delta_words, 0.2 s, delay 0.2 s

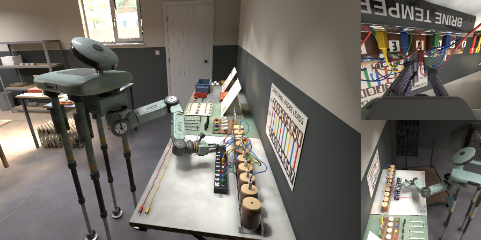R 208 586 1028, 96 16 25, -25 0 97, 11. Base. Camera 1501, -1 38 93, 100 3 0

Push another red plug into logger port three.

R down 21 away 2 tipnear 1 close 11
